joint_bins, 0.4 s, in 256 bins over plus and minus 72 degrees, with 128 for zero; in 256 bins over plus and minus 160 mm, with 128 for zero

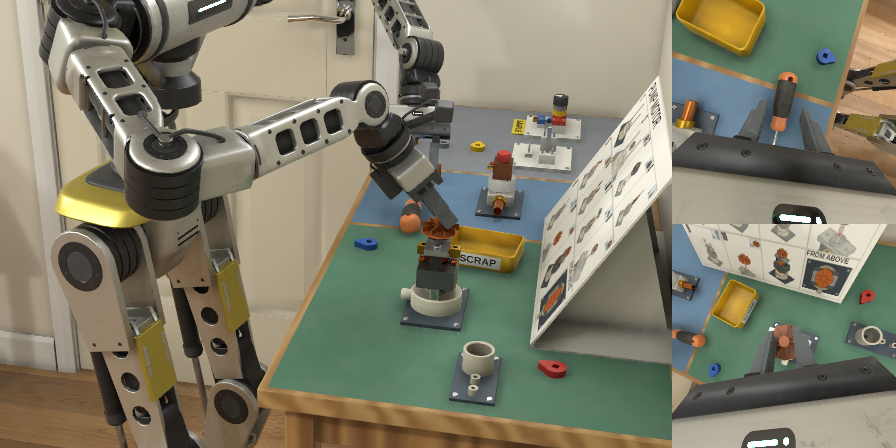R joints 67 37 -76 109 -124 63 28, 495 -38 148, 44 41 -80, 69 -72 0, 24. L joints 85 80 -114 123 -89 40 -36, 346 236 70, 16 -47 -87, -95 -32 0, 46. Torso joints 471. Base. Camera 944 -1324 753, -39 82 -42, 90 43 1

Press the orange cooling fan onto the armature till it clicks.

130 128 129 129 131 130 128 57 128 128 128 128 128 128 128 106 128 128 128 128
